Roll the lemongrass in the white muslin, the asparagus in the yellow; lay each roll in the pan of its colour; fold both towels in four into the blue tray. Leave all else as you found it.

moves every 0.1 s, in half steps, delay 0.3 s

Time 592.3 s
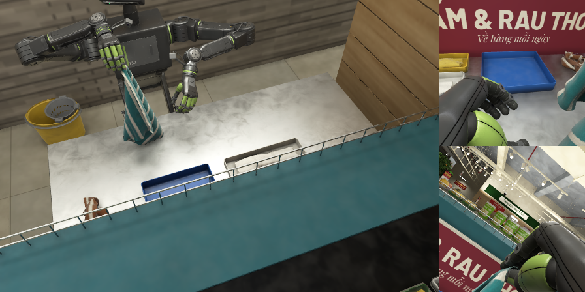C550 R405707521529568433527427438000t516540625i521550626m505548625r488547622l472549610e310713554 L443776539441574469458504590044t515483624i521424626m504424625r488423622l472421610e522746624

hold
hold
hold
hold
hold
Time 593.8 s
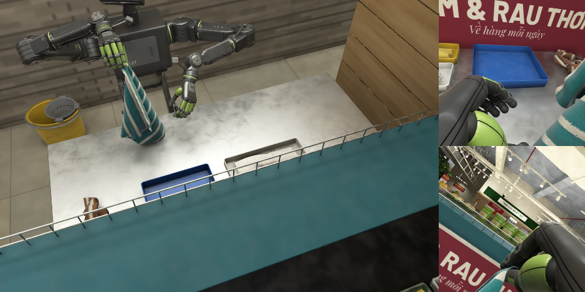C550 R405705521530567432526426438000t516540625i521550626m505548625r488547622l472549610e312712554 L441779538435570471459500591052t514486624i521420626m504420625r488419622l473417610e522748623

hold
hold
hold
hold
hold
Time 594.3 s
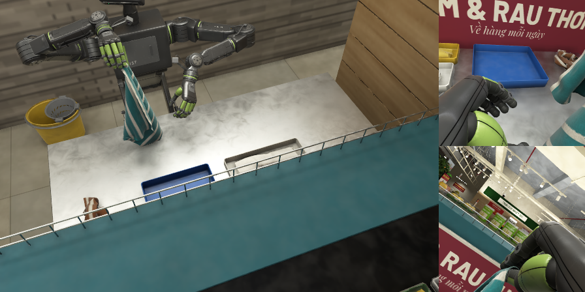C550 R405705521530567432526426438000t516540625i521550626m505548625r488547622l472549610e312712554 L441779538435570471459500591052t514486624i521420626m504420625r488419622l473417610e522748623

hold
hold
hold
hold
hold
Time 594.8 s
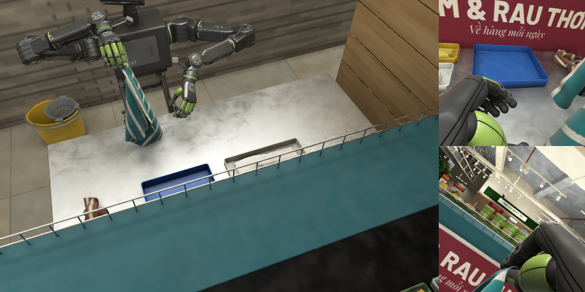C550 R405705521530567432526426438000t516540625i521550626m505548625r488547622l472549610e312712554 L441779538435570471459500591052t514486624i521420626m504420625r488419622l473417610e522748623

hold
hold
hold
hold
hold
